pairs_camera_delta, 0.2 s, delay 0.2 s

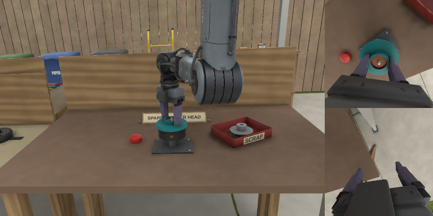R 667 47 784, 5 94 33, 97 3 -25, 94. L 32 41 945, 5 94 33, 69 21 -69, 53. Base. Camera 467, -5 -94 -33

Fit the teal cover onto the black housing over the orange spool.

R: position x=+0 y=+0 z=+0 | L: position x=+1 y=+8 z=+3 rotation rx=-0.1 ry=-0.1 rz=+0.0 grip=-10 | base forward=+0 left=+0 turn_left=+0.0
